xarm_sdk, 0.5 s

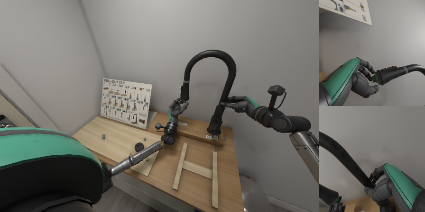R 631 21 1034, 15 90 -40, 99 -16 1, 19, tips 22 29 124, 22 64 125, 5 62 124, -10 43 56, -22 42 51. L 597 212 1002, 66 -47 59, -59 -81 2, 26, tips 14 -20 125, 21 -69 125, 2 -54 127, -10 -42 58, -22 -41 53. Base. Head 32 31. Camera 119 48 1339, 67 46 -59, 53 -84 -5
right.set_servo_cartesian([630.6, 21.2, 1033.6, 177.9, -66.3, 82.6])
right.set_gripper_position(166)
right.move_thumb(22.2, 29.4, 123.6)
right.move_index(21.9, 63.9, 124.6)
right.move_middle(5.1, 62.3, 123.9)
right.move_ring(-9.9, 43.1, 56.2)
right.move_little(-21.8, 41.9, 50.6)
left.set_servo_cartesian([597.2, 212.0, 1002.0, 1.5, -54.2, 142.7])
left.set_gripper_position(234)
left.move_thumb(13.6, -20.2, 124.7)
left.move_index(21.4, -69.3, 125.1)
left.move_middle(1.8, -53.9, 127.3)
left.move_ring(-9.7, -41.6, 57.8)
left.move_little(-21.6, -41.0, 52.5)
base.move(0.0, 0.0, 0.0)
head.move(32.4, 31.3)

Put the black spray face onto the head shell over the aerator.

right.set_servo_cartesian([631.8, 21.7, 1031.5, 179.0, -66.2, 81.5])
right.set_gripper_position(35)
right.move_thumb(24.2, 71.4, 101.6)
right.move_index(20.4, 43.3, 116.0)
right.move_middle(5.2, 43.9, 114.5)
right.move_ring(-10.0, 42.9, 56.0)
right.move_little(-21.4, 41.9, 50.5)
left.set_servo_cartesian([596.6, 213.4, 997.7, 1.8, -54.4, 142.5])
left.set_gripper_position(248)
left.move_thumb(13.8, -20.3, 124.7)
left.move_index(21.3, -68.7, 124.9)
left.move_middle(0.8, -57.9, 129.3)
left.move_ring(-9.9, -41.0, 58.3)
left.move_little(-21.3, -41.0, 52.4)
base.move(-0.1, 0.0, 0.0)
